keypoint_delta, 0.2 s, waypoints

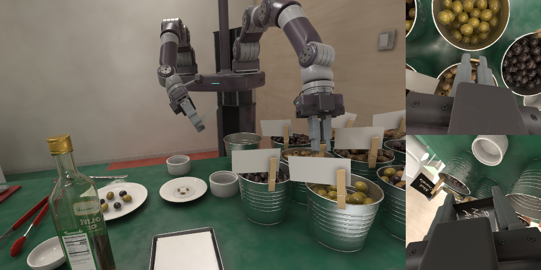R -27 172 694, 46 69 -56, 14 57 81, 55. L 267 199 497, -7 92 -39, -99 -3 10, 12. Camera 376, -2 29 96, 100 7 0

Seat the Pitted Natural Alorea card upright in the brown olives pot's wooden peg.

R500500500501503504499497497 L500503501511501498488500501
